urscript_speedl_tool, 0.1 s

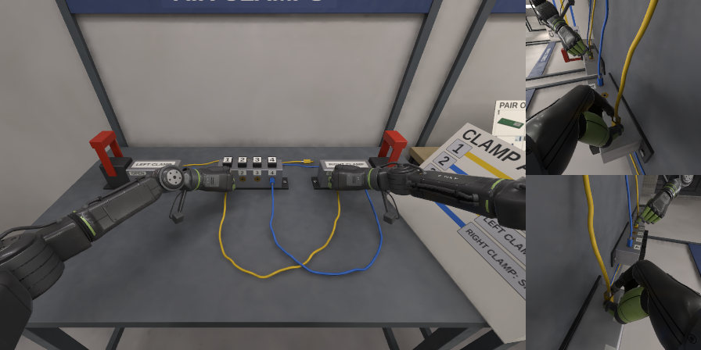R 240 478 588, -2 59 81, -100 1 -3, 2, tips 17 34 124, 16 58 125, 7 45 63, -10 43 56, -22 42 51. L -121 481 586, 7 59 81, -100 0 9, 1, tips 18 -36 123, 16 -60 125, 7 -45 63, -10 -43 56, -22 -42 50. Base. Head 0 37. Camera 532, 0 61 80, 100 0 0

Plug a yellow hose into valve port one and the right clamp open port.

speedl(in_tool([0.000, 0.000, 0.000, 0.00, 0.00, 0.00]), a=5) # right
rq_move(255) # right
set_thumb([0.006, 0.024, -0.021]) # right
set_index([0.010, -0.031, -0.023]) # right
set_middle([0.000, 0.000, 0.000]) # right
set_ring([0.000, 0.000, 0.000]) # right
set_little([0.000, 0.000, 0.000]) # right
speedl(in_tool([0.000, 0.000, 0.000, 0.00, 0.00, 0.00]), a=5) # left
rq_move(255) # left
set_thumb([-0.004, -0.026, -0.022]) # left
set_index([0.009, 0.029, -0.030]) # left
set_middle([0.000, 0.000, 0.000]) # left
set_ring([0.000, 0.000, 0.000]) # left
set_little([0.000, 0.000, 0.000]) # left
set_base([0.000, 0.000, 0.00])
set_head([0.00, 0.00])
